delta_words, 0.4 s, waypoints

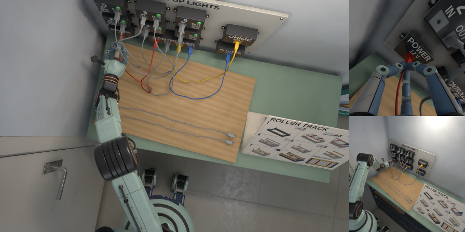R -206 1042 381, 15 22 96, 97 -24 -10, 3, tips 0 -9 147, 6 4 145, -11 5 146. Base. Camera 2015, 2 100 8, 100 -2 0

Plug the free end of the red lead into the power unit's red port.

R right 4 up 1 away 8 close 3t500507496i492495496m510496496 B500500500
